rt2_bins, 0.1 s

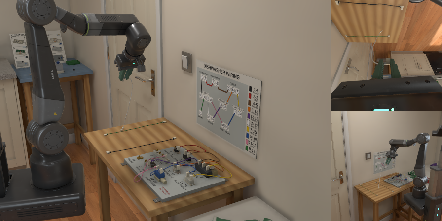R 364 233 324, -22 55 -80, -92 -39 -1, 17. Base. Camera 215 -1306 723, 19 92 -34, 98 -21 -1

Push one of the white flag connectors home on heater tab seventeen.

0 122 128 128 130 129 130 255 128 128 128
